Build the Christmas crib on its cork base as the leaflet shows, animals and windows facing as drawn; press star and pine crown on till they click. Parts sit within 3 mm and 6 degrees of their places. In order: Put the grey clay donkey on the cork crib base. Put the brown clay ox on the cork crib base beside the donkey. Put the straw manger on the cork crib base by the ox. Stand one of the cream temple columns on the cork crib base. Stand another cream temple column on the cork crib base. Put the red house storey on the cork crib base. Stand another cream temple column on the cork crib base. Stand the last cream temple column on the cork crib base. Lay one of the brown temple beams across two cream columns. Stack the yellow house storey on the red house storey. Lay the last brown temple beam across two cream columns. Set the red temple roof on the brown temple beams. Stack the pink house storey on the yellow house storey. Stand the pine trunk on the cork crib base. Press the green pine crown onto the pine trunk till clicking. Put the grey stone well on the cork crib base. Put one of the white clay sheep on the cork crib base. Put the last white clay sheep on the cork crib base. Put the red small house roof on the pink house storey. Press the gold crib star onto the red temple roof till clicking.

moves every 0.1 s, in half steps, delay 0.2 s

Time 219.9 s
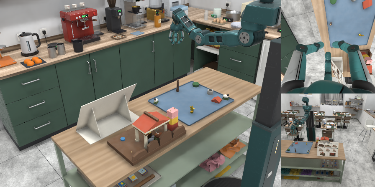C529 R559664746500599511499511401029t500477652i520511652m480512652e592635671

R514500516
hold
hold
hold
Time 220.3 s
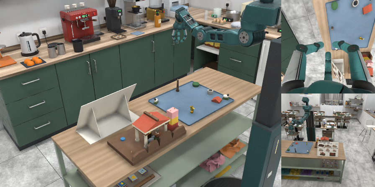C529 R564664752500599512498512401029t500477652i520511652m480512652e596632674

hold
hold
R500504500e500504500
R500510500e500512500
R500520500e500522500
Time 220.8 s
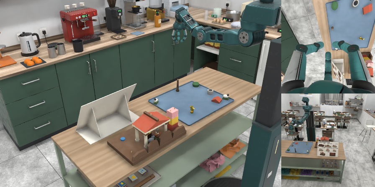C529 R564664752500599512498512401029t500477652i520511652m480512652e596632674

R500528500e500530500
R500536500e500536500
R500544500e500542500
R500552500e500548498
